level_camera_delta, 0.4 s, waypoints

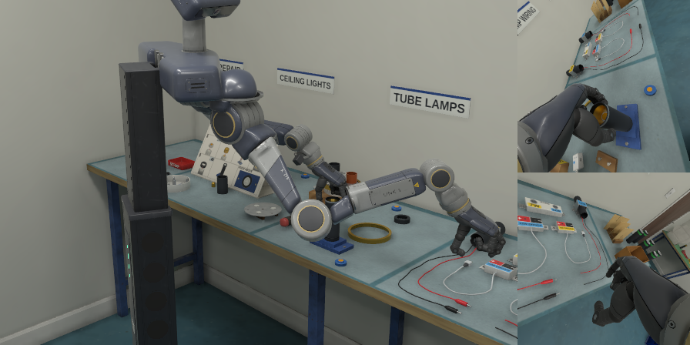R 514 665 1378, 0 100 1, 100 0 -8, 34, tips 15 13 111, 15 81 112, 7 43 74, -10 40 66, -21 39 59. L 225 720 1860, 1 100 2, -95 0 32, 49, tips 15 -15 124, 23 -79 125, 6 -79 125, -10 -40 66, -21 -39 60. Base. Camera 858, 0 31 95, 100 0 0

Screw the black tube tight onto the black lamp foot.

R501501500500499500499t500500500i500500500m500500500r500500499l500500500 L502500500501412500495t500493500i500506500m500500500r500500500l500500500 B500500500
